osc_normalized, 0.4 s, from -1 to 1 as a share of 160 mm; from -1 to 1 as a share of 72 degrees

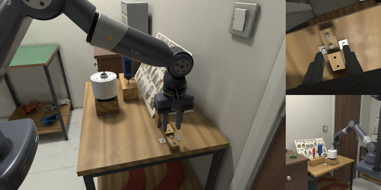R 631 -26 77, 0 1 -100, -100 1 0, 36. Base. Camera 435 -463 468, 20 85 -50, 97 -23 -1

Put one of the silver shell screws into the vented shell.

[0.010, -0.009, -0.025, 0.000, 0.002, -0.014, 0.34, 0.000, 0.000, 0.000]
